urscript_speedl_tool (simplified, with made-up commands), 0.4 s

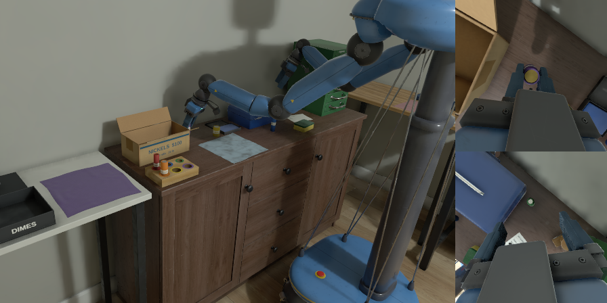R 318 547 2003, -43 90 0, -1 0 100, 94. L -128 641 1560, -35 92 17, 44 0 90, 26. Base. Camera 1511, 3 44 90, 100 -7 0

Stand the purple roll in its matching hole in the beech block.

right: speedl(in_tool([0.000, 0.000, 0.000, 0.00, 0.00, 0.00]), a=5)
right: rq_move(0)
left: speedl(in_tool([-0.165, -0.084, -0.100, 0.05, 0.01, -0.10]), a=5)
left: rq_move(255)
set_base([0.000, 0.000, 0.000])
